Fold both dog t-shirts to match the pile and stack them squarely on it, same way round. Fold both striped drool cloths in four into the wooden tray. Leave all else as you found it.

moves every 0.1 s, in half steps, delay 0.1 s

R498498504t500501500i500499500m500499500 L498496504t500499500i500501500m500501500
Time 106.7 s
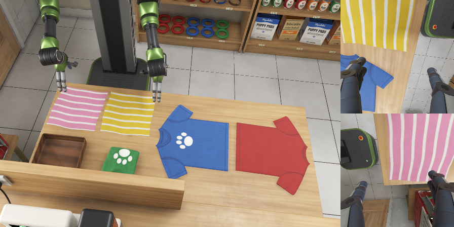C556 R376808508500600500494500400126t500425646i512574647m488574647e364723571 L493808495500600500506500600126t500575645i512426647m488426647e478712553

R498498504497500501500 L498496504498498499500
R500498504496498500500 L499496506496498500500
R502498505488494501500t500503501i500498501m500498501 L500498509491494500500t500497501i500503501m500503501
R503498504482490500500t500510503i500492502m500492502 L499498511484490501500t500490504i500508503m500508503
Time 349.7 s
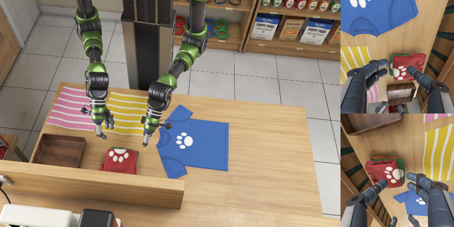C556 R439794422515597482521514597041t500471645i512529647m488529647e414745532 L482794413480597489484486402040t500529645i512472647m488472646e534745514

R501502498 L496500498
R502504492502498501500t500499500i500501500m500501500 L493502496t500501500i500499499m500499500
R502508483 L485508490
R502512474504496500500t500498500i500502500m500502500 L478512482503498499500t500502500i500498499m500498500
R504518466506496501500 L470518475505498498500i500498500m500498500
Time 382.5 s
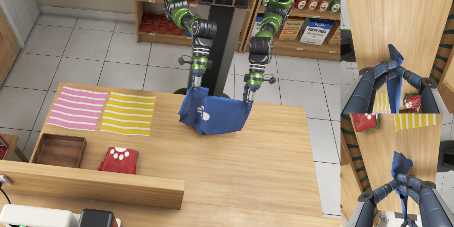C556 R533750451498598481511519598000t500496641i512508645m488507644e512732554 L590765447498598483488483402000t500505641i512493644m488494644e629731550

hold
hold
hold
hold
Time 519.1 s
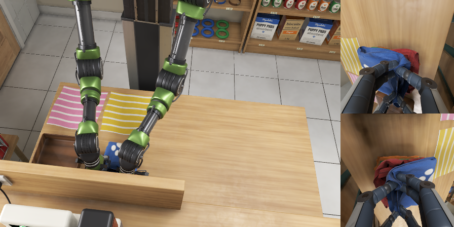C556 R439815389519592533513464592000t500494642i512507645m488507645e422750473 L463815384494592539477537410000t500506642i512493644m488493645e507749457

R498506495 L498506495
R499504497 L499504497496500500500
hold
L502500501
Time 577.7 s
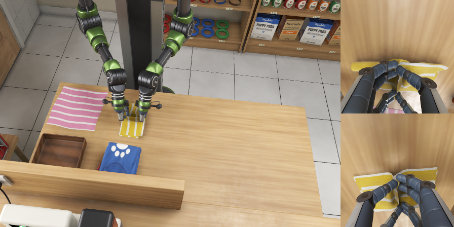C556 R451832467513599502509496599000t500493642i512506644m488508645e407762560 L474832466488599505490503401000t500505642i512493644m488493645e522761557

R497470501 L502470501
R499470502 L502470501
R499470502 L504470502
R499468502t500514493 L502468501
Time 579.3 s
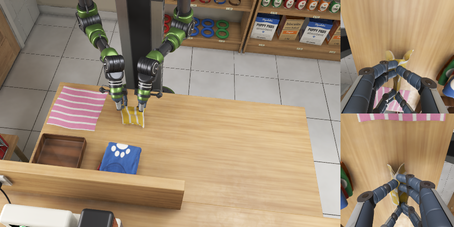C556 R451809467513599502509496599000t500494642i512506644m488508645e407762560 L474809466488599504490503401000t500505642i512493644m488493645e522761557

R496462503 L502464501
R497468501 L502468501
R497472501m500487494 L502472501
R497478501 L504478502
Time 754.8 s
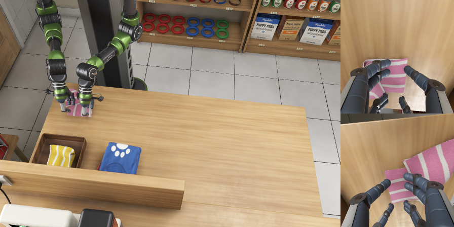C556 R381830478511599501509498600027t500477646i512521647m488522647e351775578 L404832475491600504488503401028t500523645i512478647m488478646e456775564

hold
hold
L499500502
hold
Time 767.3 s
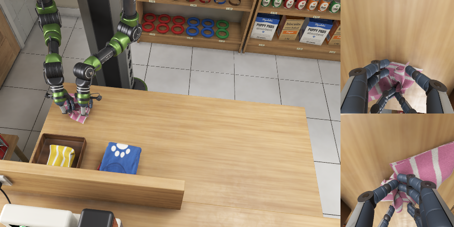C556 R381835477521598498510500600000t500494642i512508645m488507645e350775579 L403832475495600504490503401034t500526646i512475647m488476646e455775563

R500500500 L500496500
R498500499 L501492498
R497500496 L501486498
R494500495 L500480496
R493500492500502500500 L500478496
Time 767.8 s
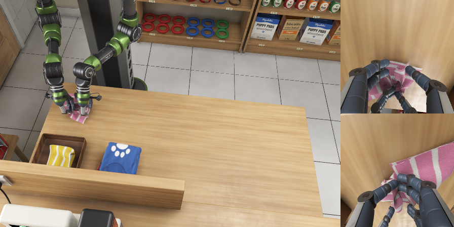C556 R381835476521598498510500600000t500494642i512508645m488507645e350775579 L403831475495600504490503401034t500526646i512475647m488476646e455775563

R490500488 L499476493
R491500486 L499478493
R490500485498502499500 L499482493
R489498483 L498486495500502500500
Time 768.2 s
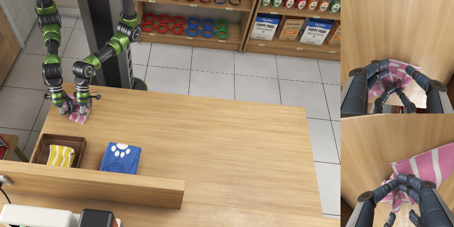C556 R379835475521598498510500599000t500494642i512508645m488507645e351775578 L403828474495600504490503401034t500526646i512475647m488476646e454775562

R489498483498502499500 L497490494
R489500483500502500500 L495492493500504500500
R488500485 L494494490500504500500
R488500485500502500500 L492494489500506500500
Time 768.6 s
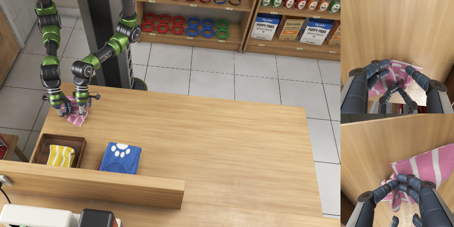C556 R378835472521598497511500599000t500494642i512508645m488507645e351775576 L402826473495600504489504401034t500526646i512475647m488476646e453775561

R490498485 L492496489500508500500
R490498488500502500500 L491496491
R491498491 L492498494500506500500
R494500495500502500500 L494496495500506500500
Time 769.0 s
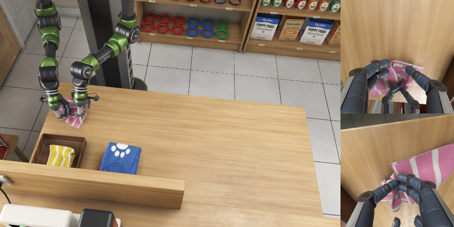C556 R376835469521598497512500599000t500494642i512508645m488507645e351774574 L401825471495600504486504401034t500526646i512475647m488476646e452775559

R496500495 L495496497
L496498498
hold
hold
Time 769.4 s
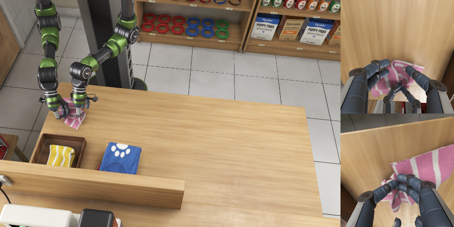C556 R375835468521598497513500599000t500494642i512508645m488507645e351774573 L400825470495600505483504401034t500526646i512475647m488476646e452775558

hold
R502500501500500504500 L502498501
R502500501501500507500
R502500501502500510500 L506496501
R502500501504500514500 L508496502
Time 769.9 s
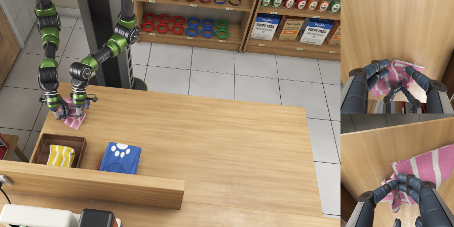C556 R375835468519598497513500599000t500494642i512508645m488507645e351774572 L400825470495600505483504401034t500526646i512475647m488476646e452775558

R502500501504500518500 L511496501
R504500500504500518500 L511496501
R504502502504500518500 L511494501
R502502501504500514500 L511494501
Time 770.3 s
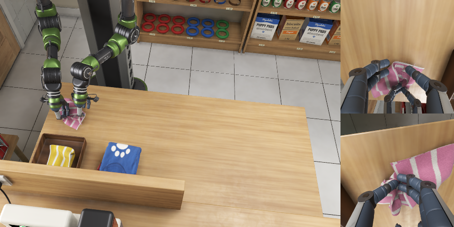C556 R375835468511599500513499599000t500494642i512508645m488507645e352774571 L402825470495600505483504401034t500526646i512475647m488476646e452775558

R502500501502500510500
R500500500502500505500t500511494i500490496m500489495 L506498501
R499500497t500508497i500493498m500492497
R500500496t500507497i500494498m500493497
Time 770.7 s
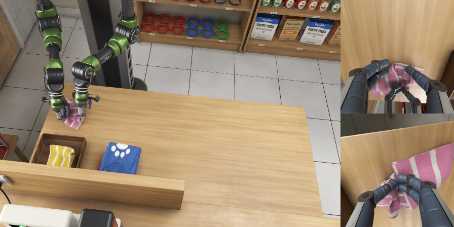C556 R375835468505600501513498599000t500494642i512508645m488507645e353774569 L403824469495600505483504401034t500526646i512475647m488476646e452775558

R498500495t500503499i500497499m500496499
R499502493t500495501i500503500m500503500
R499502493501500503500t500488503i500508501m500509501
R500502491t500489503m500508501
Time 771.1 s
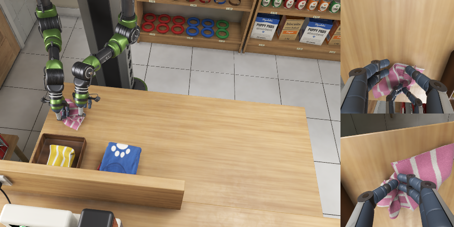C556 R375835467505600501513498599000t500493643i512509645m488509645e353773568 L403824469495600505483504401034t500526646i512475647m488476646e452775558

R500500491t500484503i500513502m500511501
R498502490i500510502m500508501
R497502492t500485501i500514501m500512501
R497502492i500512501
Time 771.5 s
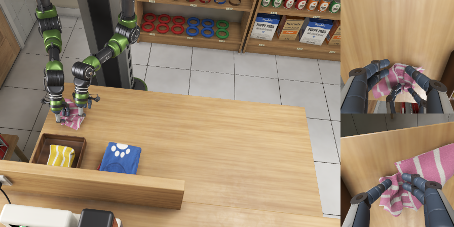C556 R375835465504600501513498599024t500478645i512519646m488519646e354773566 L403824469495600505483504401034t500526646i512475647m488476646e452775558

R498504495t500489500i500513501m500510500
R500504496t500491500i500511501m500508500
Rt500494500m500507500
R500504500t500505499i500497500m500496499
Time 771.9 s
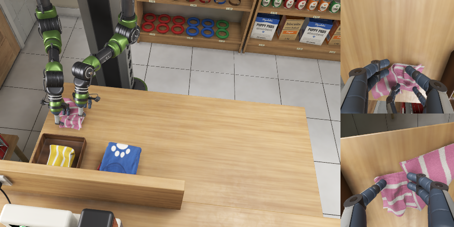C556 R375835464504600501513498599045t500467645i512529646m488529646e354773565 L403824469495600505483504401034t500526646i512475647m488476646e452775558

Rt500516497i500488498m500487498
Rt500524493i500482495m500480495
R500502500i500483496
Rt500511497i500489498m500490498
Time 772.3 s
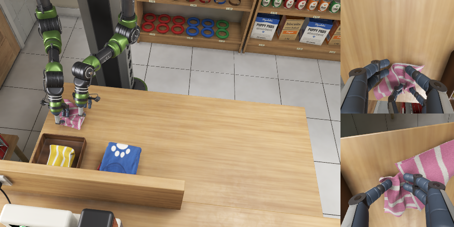C556 R375836464504600502513498599015t500485641i512518643m488516643e354773564 L403824469495600505483504401034t500526646i512475647m488476646e452775558

R500496500500500500500t500501502i500497501m500498501
R499492502t500496503i500501502m500501502
R499486502t500495503i500502502m500502502
R500482500t500496503i500502502m500502502
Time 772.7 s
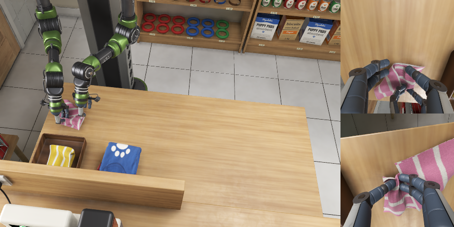C556 R375835464504600502513498599007t500488642i512513644m488512644e354773564 L403824469495600505483504401034t500526646i512475647m488476646e453775558

R498478499t500496503i500502502m500502502
R498474499
R496472498t500489501i500511501m500512501
R496470498t500489501i500511501m500512501
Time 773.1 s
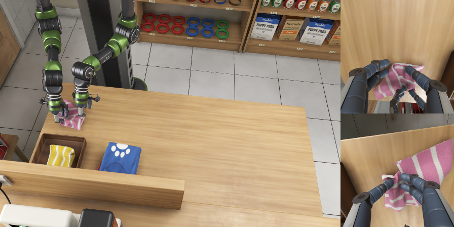C556 R374832463504600502513498599015t500483645i512515646m488514646e354773564 L403824469495600505483504401034t500526646i512475647m488476646e453775558

R496472498
R497474501i500504500
R498480499
R498484499
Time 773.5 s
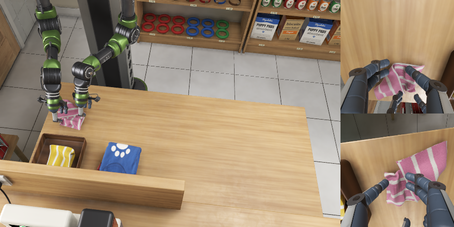C556 R374828463504600502513498599035t500473646i512525647m488525647e354773564 L403824469495600505483504401034t500526646i512475647m488476646e453775558

hold
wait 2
R501498503
hold
hold
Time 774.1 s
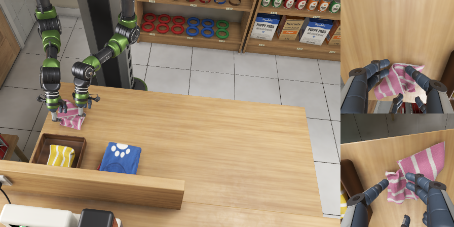C556 R374827463504600502513498599036t500473646i512526647m488526647e354773563 L403824469495600505483504401034t500526646i512475647m488476646e453775558

hold
R499498502 L498498499
R498498504 L495500497t500499500i500501500
R495500504497500501500 L490500493503502499500t500496499i500504499m500503499
R493500505 L486502488505502498500t500497500i500503500m500502500
R490500506495498502500 L480502483508504497500t500494498i500505499m500505499
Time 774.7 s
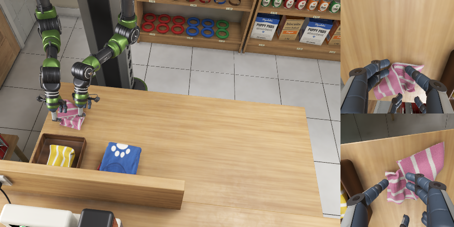C556 R374827463504600502513498599036t500473646i512526647m488526647e354773564 L403824469495600505483504402032t500525645i512476647m488476646e452775558

R487500507495498502500 L475502478508504497500t500498500i500502500m500502500
R486502509495498502500 L473504474511504497500t500497499i500503499m500502499
R485502510495500502500 L471506473511504497500t500492498i500507498m500506499
R483502511492500503500 L470506471511504497500t500500501i500501500m500500501
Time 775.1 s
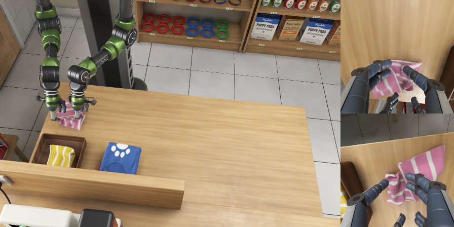C556 R372827464503600499512500599036t500473646i512526647m488526647e353773566 L399825466497600509481509402024t500521645i512480646m488479646e449774552

R483502511492500503500 L469508473511504497500t500496499i500504499m500504499
R480502512492498503500 L471508473511504497500t500501502i500500502m500500501
R482502513492498503500 L473508474510504498500t500498500i500501500m500502500
R483502511492498503500 L475510475508502497500t500492497i500506498m500506498
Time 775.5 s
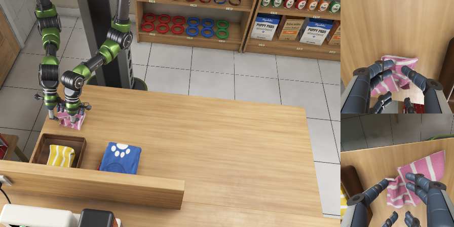C556 R369827465502600495512504599036t500473646i512526647m488526647e352774570 L395826461499599516479515403017t500517644i512484645m488483645e444771544

R483504511492498503500 L479510480508502497500t500500501i500501500m500499500
R483504511492498503500 L483510484t500496499i500503500m500502500
R483504511492498503500 L489510492t500503502i500498502m500499502
R485504512494498503500 L494510495t500496499i500502500m500503500
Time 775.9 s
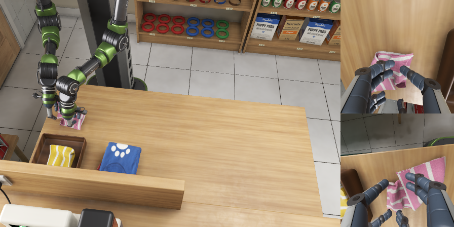C556 R366828466501600491511509599036t500473646i512526647m488526647e351775574 L391828458501598520478520404012t500514644i512486645m488484645e440769537

R486502509494498503500 L498514499t500503502i500499501m500500501
R487504507 L500514500
R489504508495500502500 L500516500t500503501
R492506507 L500518500i500499500
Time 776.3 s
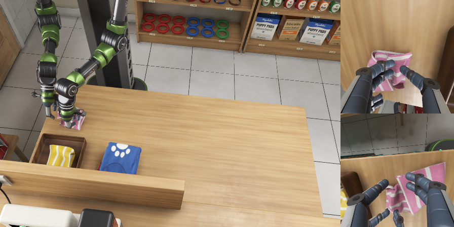C556 R364829467499599488510512599036t500473646i512526647m488526647e350775577 L390830457501598521478521405012t500515645i512486646m488485646e439768536

R495504504 L499518502
R498506504 L501518503
R499506502 L501516503
R499510502 L502512501
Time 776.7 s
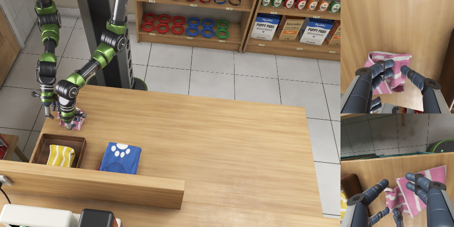C556 R363830468499599486510514599036t500473646i512526647m488526647e350775578 L390833457501598521478520405014t500516645i512485646m488485647e439768536

R499510502 L502508501t500501500
R502512501
R502512501 L501502503497500501500t500502500i500498500m500499500
R502514501 L500502504496500500500
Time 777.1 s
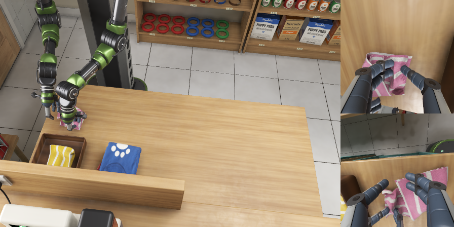C556 R363831468499599486510514599036t500473646i512526647m488526647e350775578 L390835457501598521478520405014t500516645i512485647m488485647e438768536

R501514503 L501502507493500501500t500504501i500497500m500497500
R501514503 L501502507490500502500t500505501m500498500
R501510503 L503502508489500503500t500507501i500497500m500497500
R500508500 L502502510487500502500t500507501
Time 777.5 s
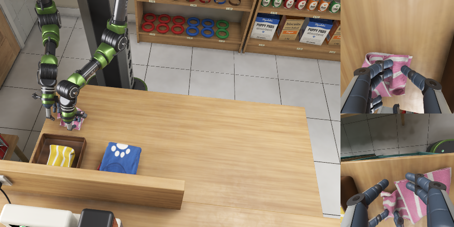C556 R363834468499599486510514599036t500473646i512526647m488526647e350775578 L390835457501598518478517404017t500517645i512483647m488483647e439769538

R500506500 L502502510486500504500t500508501i500497500m500497500
L502504510486500504500t500507501
L502504510487500502500t500507501i500498500m500497500
L503504508487500502500
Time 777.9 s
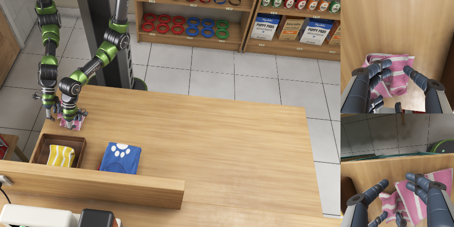C556 R363834468499599486510514599036t500473646i512526647m488526646e350775578 L390835458499599511478510403026t500523645i512480647m488480647e441770542

L503504508490500502500t500505500i500498500m500497500
L502504505492500503500m500497500
hold
R501502503m500501501 Li500501500m500499500
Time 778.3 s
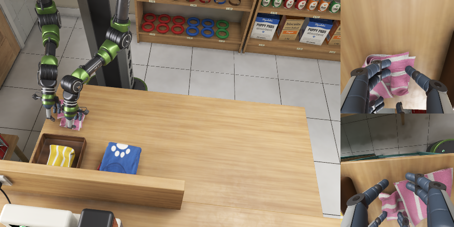C556 R363835468499599486510514599036t500473646i512526647m488526646e350775578 L391835459497600505478504403030t500526645i512479646m488479646e443772545

R500502504 L501502503t500495499i500504499m500504499
R501502507 Lt500487497i500509498m500509498
R501502512 Lt500481494i500513496m500514496
R501502516m500502501 Lt500486495i500510497m500510497
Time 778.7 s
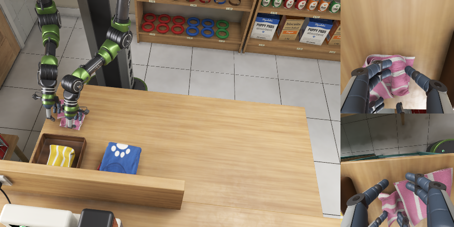C556 R363834468499599486510514599035t500473646i512526647m488525646e350775578 L391836459497600504478503402023t500522644i512482645m488482645e444772546

R500502518m500503501 Lt500495499i500505499m500505499
R500502521m500504501 Lt500503502i500500501m500500501
R501502523m500505501 Lt500505503i500498502m500498502
R500502525 Lt500505503i500497502m500498502
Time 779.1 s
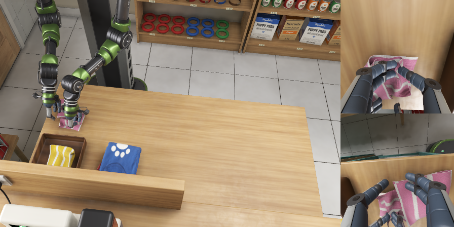C556 R363835470499599486510514599035t500473646i512526647m488524646e350775580 L391836459497600504478503402003t500511641i512491643m488490643e444772546

R500502525 Lt500504502i500497502m500498502
R500502525m500506501 Lt500503502m500498502
R500502525
R500502525
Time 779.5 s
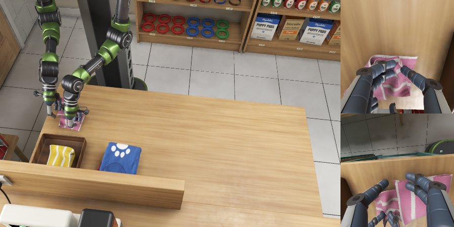C556 R363834473499599486510514599035t500473646i512526647m488525646e349775583 L391836459497600504478503402011t500516644i512489645m488488646e444772546

R500502525m500505502
R500502525m500505502
R500502522 Li500498501
R499502520
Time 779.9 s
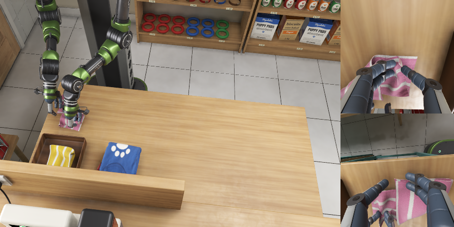C556 R363834476499599486510514599036t500473646i512526647m488526647e349775586 L391836459497600504478503402011t500516645i512488645m488488646e444772546

R500504518 Lt500501500
Rm500506501
R501504512
hold
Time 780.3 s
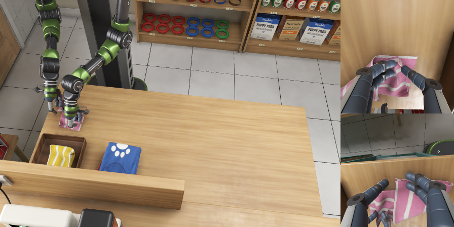C556 R363834479499599486510514599036t500473646i512526647m488525647e348775589 L391836459497600504478503402012t500517645i512488645m488488646e444772546

Lt500501501
hold
hold
L500500500492500503500t500502500i500497501m500498500
L501498498485500503500i500495501m500496500
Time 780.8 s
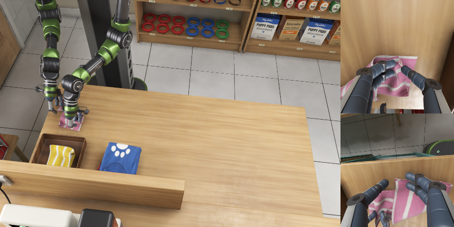C556 R363834479499599486510514599036t500473646i512526647m488526646e348775589 L391835459497600504478503402012t500517645i512488645m488488646e444772546

L500496496472498506500t500507500i500490501m500490500
L498494495464498508500t500504501i500493501m500493501
L497494496461498509500t500507501i500488501m500489501
L497494496464500508500t500504500i500490501
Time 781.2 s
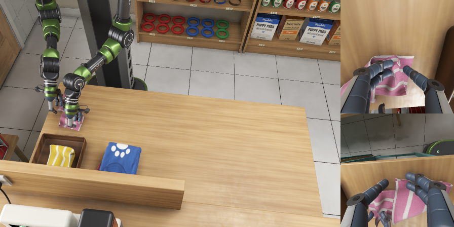C556 R363834479499599486510514599036t500473646i512526647m488526646e348775589 L391835458495600493479492403023t500522645i512482646m488481646e446773550

L497494496472500506500t500506500i500487501m500489500
L498496495479500505500t500503500
L498496495486498504500t500508500i500485500m500487499
Rm500506502 L497496492489498503500t500505500i500488500m500491500
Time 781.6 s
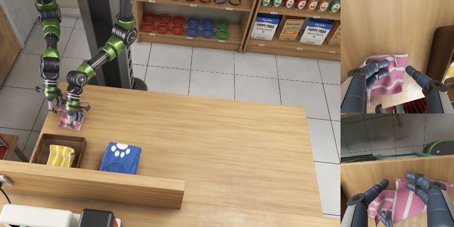C556 R363834479499599486510514599036t500473646i512526647m488526646e348775589 L390834457492597477480476405038t500527646i512473646m488471647e449774555

L498496490492498503500t500509500i500482500m500486499
L498498490493498501500t500505500i500486500m500491500
L500498491495498502500t500507500i500484500m500489500
Lm500493500
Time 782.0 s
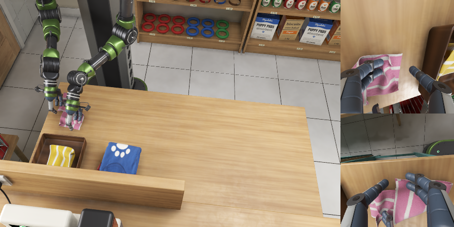C556 R363834479499599486510514599036t500473646i512526647m488526647e348775589 L390833455491596472481471406058t500536646i512462646m488459646e449774556

L501500498497498501500m500495500
Li500492501m500498500
Li500494501m500500501
Li500496501m500502501
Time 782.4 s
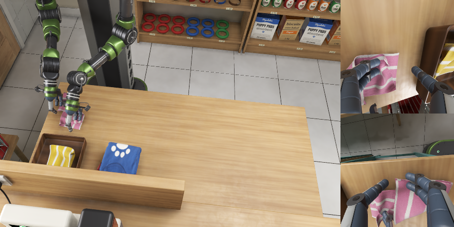C556 R363834479499599486510514599036t500473646i512526647m488526647e348775589 L390832454491595471482470407068t500540646i512456646m488454646e449774556

Li500497501m500503501
Li500498501m500504500
Rm500505501 Li500498501m500505500
Li500499501m500505500
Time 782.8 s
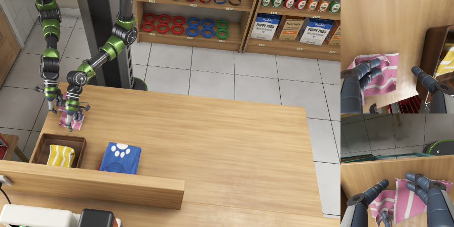C556 R363834479499599486510514599036t500473646i512526647m488526647e348775589 L390832454491595471482470406066t500540646i512457646m488457647e449774556

L500504500i500500501
hold
Li500501501
L500502500i500501502
L502496501i500502502
L502490501i500502501
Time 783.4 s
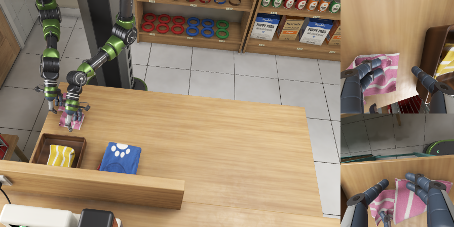C556 R363834479499599486510514599036t500473646i512526647m488526647e348775589 L390832454491595471482470406063t500540646i512458647m488461647e449774556

L502482501
L500478500t500498500i500500499m500501500
L500478504503500499500t500495500i500503499m500504500
L501482507507500499500t500499500i500500499m500501500
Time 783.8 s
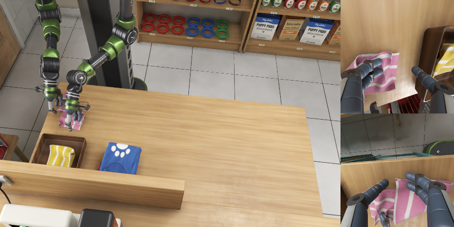C556 R363834479499599486510514599036t500473646i512526647m488527647e348775589 L390830454491595471482469407062t500540646i512460648m488461647e449774556

L502484510514498499500t500493499i500506499m500506499
L502486513518498496500t500498500i500503500m500503500
L501488514522498496500i500501500m500501500
L502488517525498495500t500493499i500505500m500505500
